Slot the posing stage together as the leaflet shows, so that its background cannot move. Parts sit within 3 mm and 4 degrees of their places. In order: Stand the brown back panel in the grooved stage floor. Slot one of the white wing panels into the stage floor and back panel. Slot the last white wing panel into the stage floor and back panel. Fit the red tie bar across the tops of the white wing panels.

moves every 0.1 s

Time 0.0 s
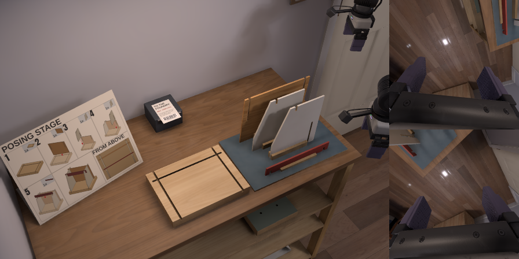C547 R640736574496600496501504600094e678696649 L621730450498600500514500599094e702696436

hold
B501500497
B505500491
B510500482
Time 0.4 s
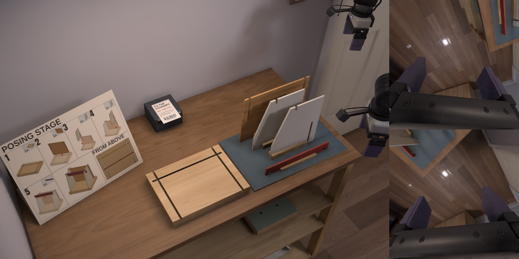C547 R640736576496600496503504600094e679696650 L619730452498600501516500599094e700696436

B515500472
B520501463
B525502455
B530502447
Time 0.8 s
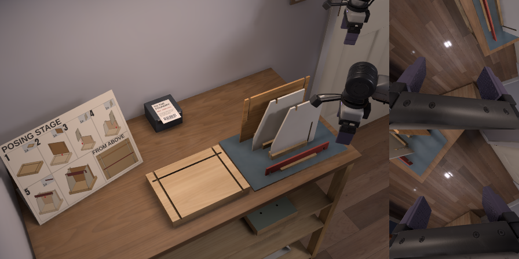C547 R638736585495600497515504599094e685696654 L602730465498600501527500596094e683696439

B534503440
B537506435
B540509430
B542511426
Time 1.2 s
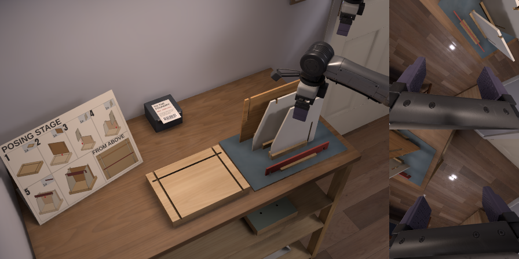C547 R638736599495600497535504594094e697696657 L578730489499600501546500589094e653696447

B544514422
B544518420
B544521420
B543523420
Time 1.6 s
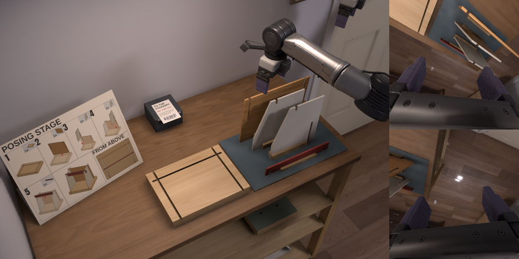C547 R642736610494600499557504582094e714697653 L558730518499600501567500575094e620696459

B540525421
B536526423
B533526427
B529526431
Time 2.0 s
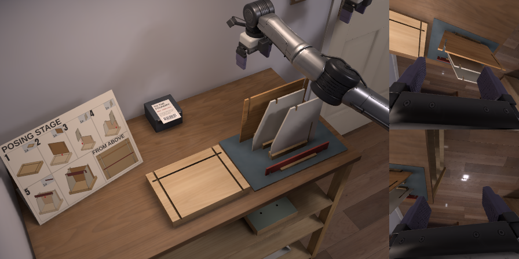C547 R651736616494600500574504567094e730697641 L547730545499600502582500557094e594696475

B525526437
B521524444
B517521451
B513518458
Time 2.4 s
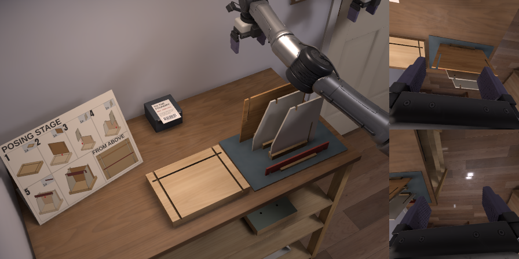C547 R660735616494600501584504554094e742696627 L546730563499600502590500543094e579696487

B510514467
B507510476
B504507485
hold
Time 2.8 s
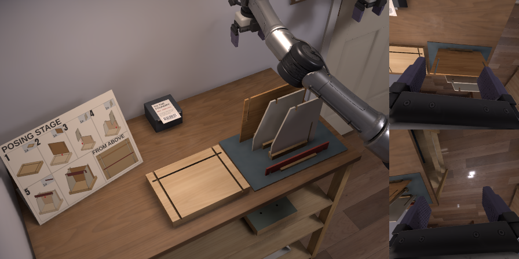C547 R664736615494600502588504548094e747696619 L546730570500600502593500537094e574696493

hold
hold
hold
hold
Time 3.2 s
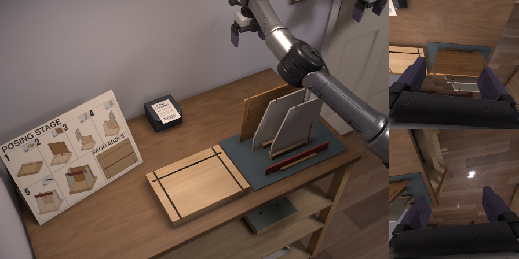C547 R663736615495600502587504548094e747696619 L546730570500600502593500537094e574696493

R500500500500500500460 L497499485501500501460
R500500500500500500460 L494498469503500501460
R500500499500500500460 L491498456506499502460
R500500500 L490498452508499503500
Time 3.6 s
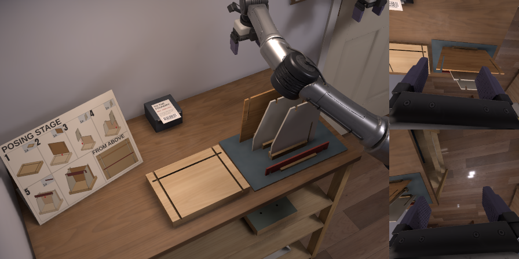C547 R663735615494600502587504548092e747696619 L544730556496600508593500538082e567693477

L490498449510499504460
R500500500500500500460 L490499449511498504460
R500500499500500500460 L490500449512498505460
R500500500500500500460 L490500450514499506500e496506428
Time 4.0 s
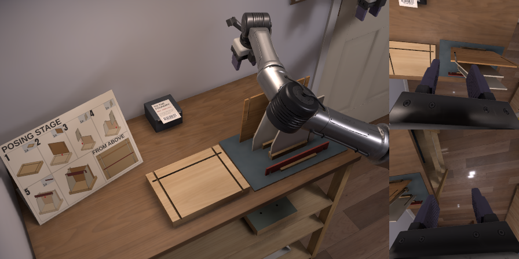C547 R664735615494600502587504548056e747697619 L539729534488596526592500540046e560692446

R500500500500500500468 L491501450515498506500e501511428
L492501450515498506500e505517430
L493501449515498506500
L493499449515498507500
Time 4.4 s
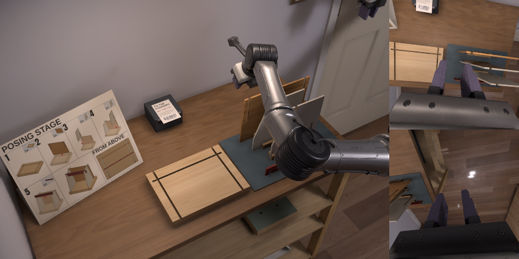C547 R663735615494600501587505548028e748697619 L536730511478586547590500543028e562699414

L494499450515498507500
L495499450515498507500
L495499449514498507500
L495498449514499507500
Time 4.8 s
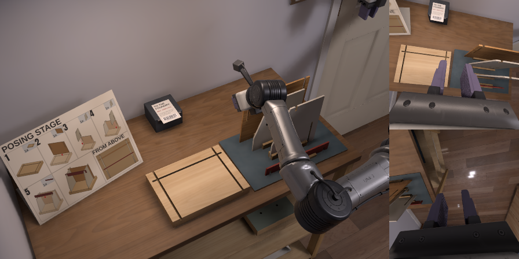C547 R664735615494600501587505548028e748697619 L534729489468570564589500545028e572715387

L496497450512499506500
L497497452510498505500
L498498462507499504500
L499499474504500502500
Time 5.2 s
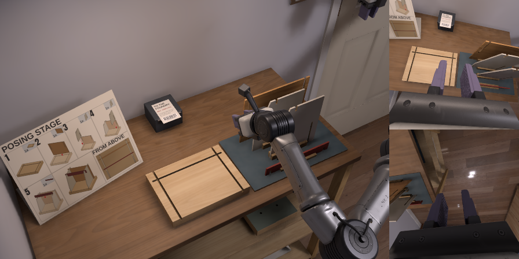C547 R664735615494600501587504548028e748697619 L533728470462558572588500547028e586729371

L499499488
L499500496
hold
hold
hold
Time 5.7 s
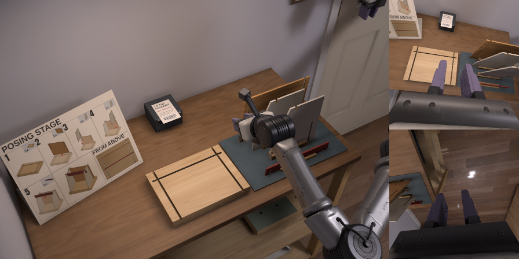C547 R664735615494600502587504548028e747696619 L532728468462557572588500547028e588730369

hold
R500502501500500501500
R500503502500499502500e504504500
R501504503500499503500e506506500
R501506504500498504500e508509500
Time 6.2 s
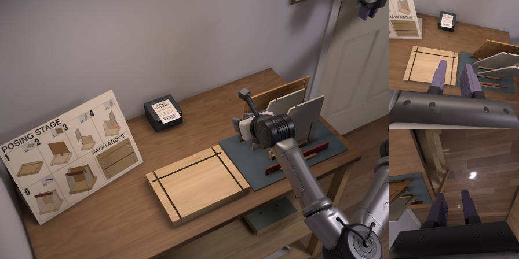C547 R664737616491600502587507549028e749698619 L532727468462557572588500547028e588730369

R500508505500498506500e509514501
R499509505500497507500e509518502
R498510504500496507500e509518502
R496512503500495508500e509522503
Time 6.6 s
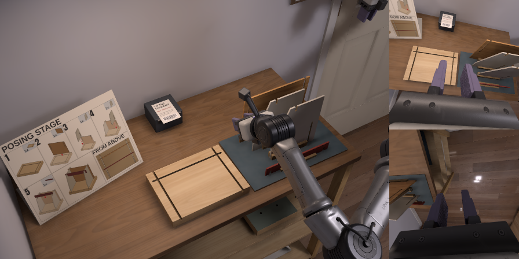C547 R663741618482598501583515553028e753705620 L532728468462557572588500547028e588730369

R493513502500494510500e508524503
R490514501500493511500e506526504
R488514498500492511500e503528505
R484514495501491511500e499529507
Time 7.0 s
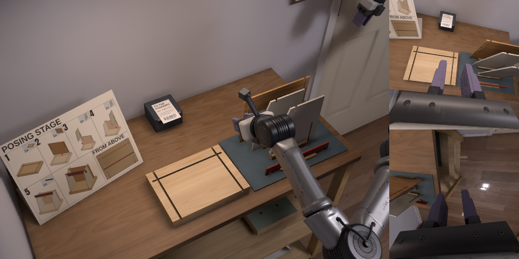C547 R659747618466594498574528561028e755717622 L532728468462557572588500547028e588730369

R480513493502490512500e495529508
R477511490502488513500e492529509
R474509486503486513500e488527509
R472507483504485513500e484524510
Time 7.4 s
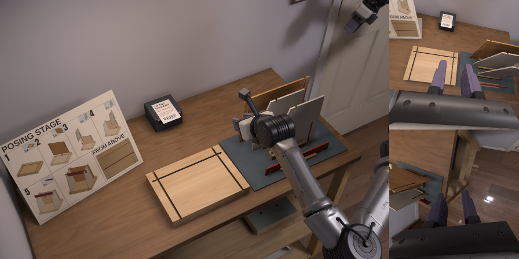C547 R649751614450586493555538575028e752730626 L532728468462558572588500547028e588730369

R470505479504485513500e481522510 Le500500500
R469502476505484513500e477518512
R468499472507482513500e474515512
R469498469507482513500e473512511
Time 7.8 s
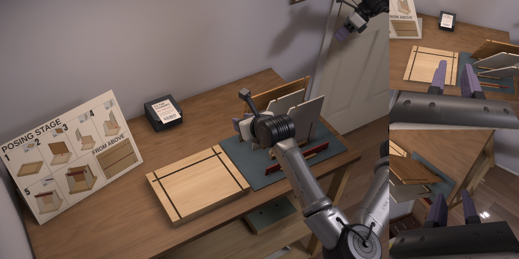C547 R636753604437576486527539588028e741738631 L532728468462558572588500547028e588730369

R472496468507483512500e472508510
R474494467508483512500e470504509
R477493467509483511500e470499508
R480494468509484510500e472497507
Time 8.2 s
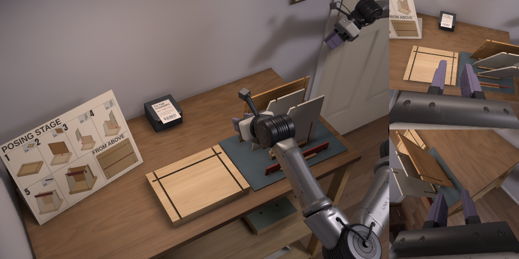C547 R624750589429567477497529596028e728740635 L532728468462558572588500547028e588731369

R483494469508484510500e474494505
R486494470508485509500e475492504 L500500500
R489494472508487508500e478491504
R492495474507488507500e481490503
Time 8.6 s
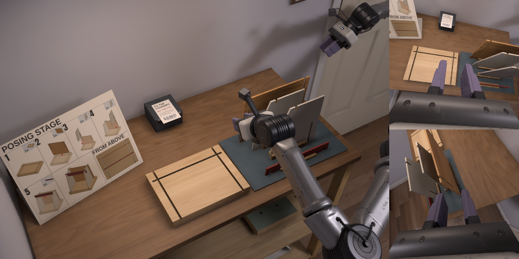C547 R618748576427561469472515595028e717737637 L532727468462557572588500547028e588730369

R494497478506489506500e484489502
R495498482506491505500e487490501
R497498485505493504500e488491500
R498498489504494503500e490493499
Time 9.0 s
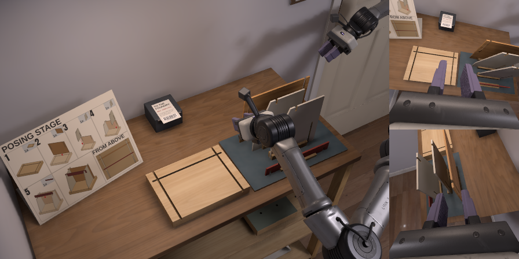C547 R615747568427558464458503591028e710732637 L532727468462557572588500547028e588730369

R499498492503496502500e493497500
R499500496e496498500
hold
hold
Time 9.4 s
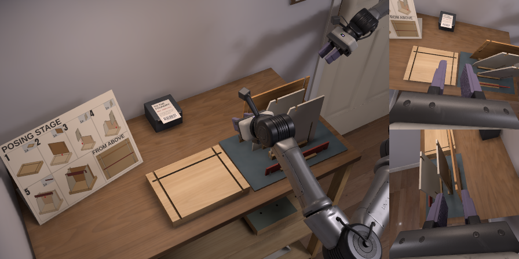C547 R615746565427558463455500589028e708731637 L532727468462557572588500547028e588730369

R500500500
hold
R499502499
R493512498500499500500
R486524496
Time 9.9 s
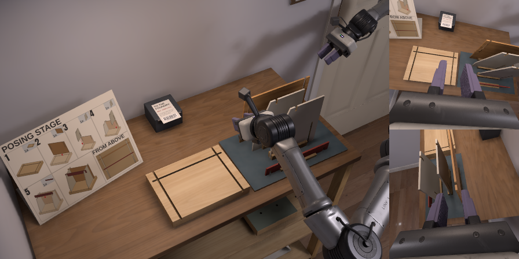C547 R614749565427558463455500589028e707732637 L532728468462557572588500547028e588730369

R480534493
R476538491500500501500
R473534489e470520497
R472527487500500500491
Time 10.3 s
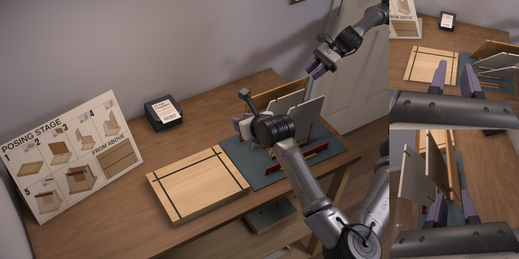C547 R603764561427557462454500589028e695742636 L532728468462558572588500547028e588730369

R476520488
R481516490
R490509495
hold
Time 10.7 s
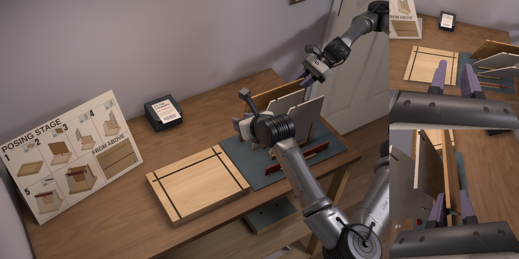C547 R595771557427557462454500589019e685747634 L532727468462558572588500547028e588730369

R500500500
R500500500500500500481
L500500500
hold
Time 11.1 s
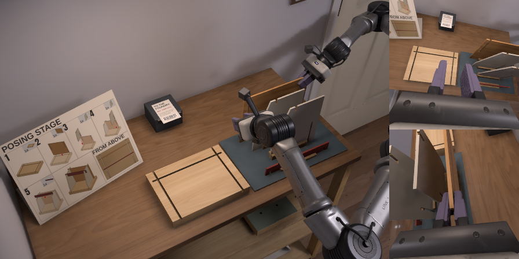C547 R595771557427557462454500589006e685747634 L532727468462557572588500547028e588730369

hold
R500497499
R500487500
R500476500
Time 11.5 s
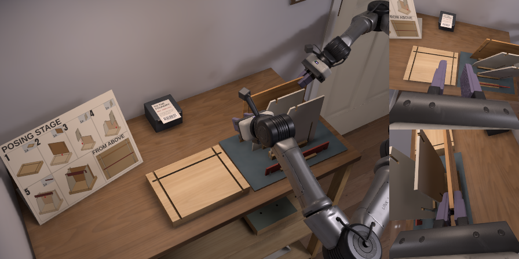C547 R595769557427558463454500589006e685746634 L532727468462558572588500547028e588730369

R500473500
R500476499e500484502
R500486500
R500495501500500502500
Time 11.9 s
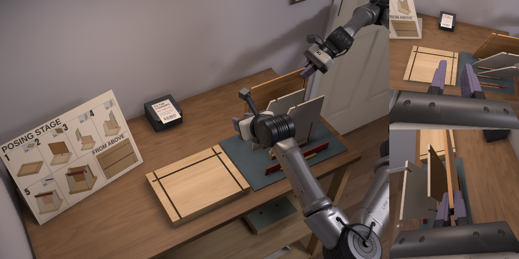C547 R595759557428558462454500589006e684739634 L532727468462557572588500547028e588730369

hold
hold
R487495494
R473492488
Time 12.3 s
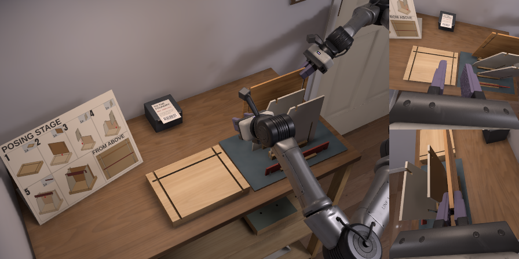C547 R593759556427557463454499589006e682739634 L533728469462558572588500547028e588730369

R462490482
R457490480e455494482
R455491479e456492480
R454491479
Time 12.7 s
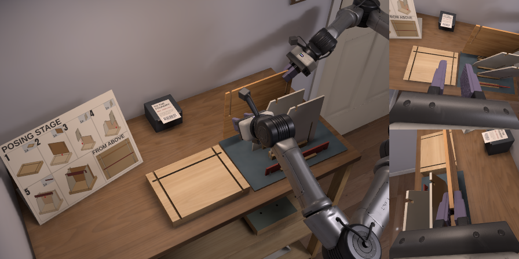C547 R575755548427558463454499589006e663737626 L532728469462558572588500547028e588731369

R454491478
R454491477
R455491477499500501500
R456492476e464492469
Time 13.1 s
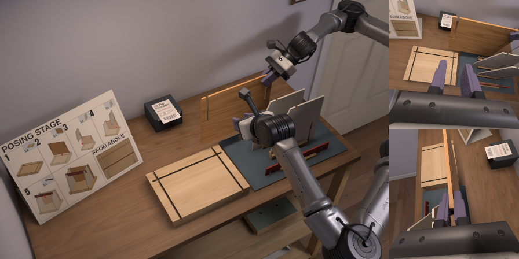C547 R555752538428558462454500589006e645735614 L532727469462558572588500547028e588730369

R457495473500499501500
R458498470
R460504468
R461508467
